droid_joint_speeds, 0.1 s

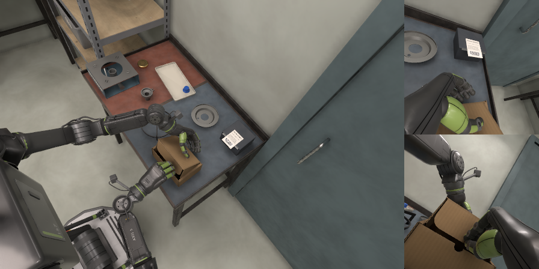R joints 29 24 -75 113 -56 -70 87, 482 -7 97, 82 12 -56, 56 3 83, 0, tips 14 40 124, 22 48 125, 4 49 124, -13 51 121, -28 53 109. L joints 47 12 -34 74 56 -65 60, 598 -25 107, -18 -83 -52, -92 -4 39, 46, tips 14 -15 124, 21 -76 126, 4 -76 125, -12 -77 122, -28 -79 109. Torso joints 405. Base. Camera 285 -296 997, 39 31 -87, 77 -62 13

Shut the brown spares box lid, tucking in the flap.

[-0.04, 0.00, -0.02, 0.00, -0.01, -0.01, -0.01, 1.00, 0.000, 0.000, 0.000, 0.000, 0.000, 0.000, 0.000, 0.000, 0.000, 0.000, 0.000, 0.000, 0.000, 0.000, 0.000, -0.20, 0.07, -0.03, 0.28, -0.22, 0.30, -0.08, 0.50, 0.000, 0.000, 0.000, 0.000, 0.000, 0.000, 0.000, 0.000, 0.000, 0.000, 0.000, 0.000, 0.000, 0.000, 0.000, 0.000, 0.000, 0.000, 0.00]
